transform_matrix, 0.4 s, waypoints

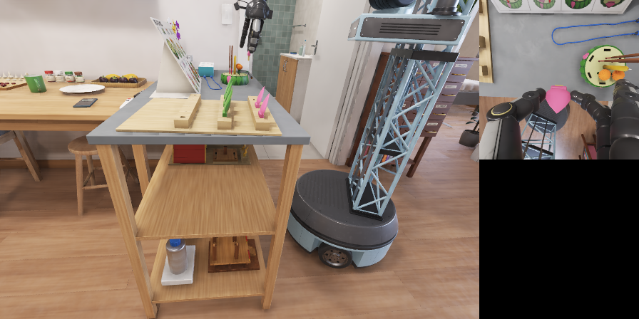R 581 124 1034, 13 6 -99, 42 -91 0, 44, tips 0 -37 176, 30 108 171, 0 31 178, -30 95 176. Base. Camera 262 1193 1072, 27 -83 -48, -94 -33 5
matrix: 0.901 0.416 0.125 0.581 0.412 -0.909 0.059 0.124 0.138 -0.001 -0.990 1.034; gripper: 0.044; thumb: 0.000 -0.037 0.176; index: 0.030 0.108 0.171; middle: 0.000 0.031 0.178; ring: -0.030 0.095 0.176
base: 0.000 0.000 0.000

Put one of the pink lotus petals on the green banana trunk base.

matrix: 0.891 0.436 0.127 0.638 0.432 -0.900 0.058 -0.018 0.139 0.004 -0.990 0.985; gripper: 0.029; thumb: 0.000 -0.024 0.173; index: 0.030 0.108 0.170; middle: 0.000 0.015 0.173; ring: -0.030 0.094 0.177
